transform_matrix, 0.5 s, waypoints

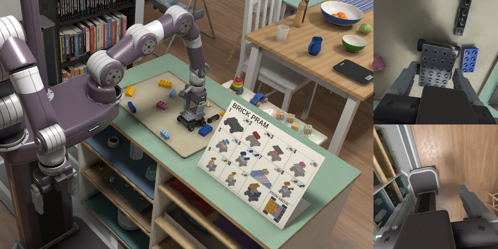R 349 -220 267, 0 0 -100, 0 -100 0, 94. L 115 592 70, 0 0 -100, 99 -11 0, 76. Base. Camera 1178 -671 1283, -51 60 -61, 70 71 11
right matrix: 1.000 0.000 0.003 0.349 0.000 -1.000 0.002 -0.220 0.003 -0.002 -1.000 0.267; gripper: 0.094
left matrix: 0.114 0.993 -0.003 0.115 0.993 -0.114 -0.003 0.592 -0.004 -0.003 -1.000 0.070; gripper: 0.076
base: 0.000 0.000 0.000

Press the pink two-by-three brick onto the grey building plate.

right matrix: 1.000 0.000 0.004 0.349 0.000 -1.000 0.001 -0.219 0.004 -0.001 -1.000 0.267
left matrix: 0.028 1.000 -0.001 0.078 1.000 -0.028 -0.002 0.587 -0.002 -0.001 -1.000 0.098; gripper: 0.072
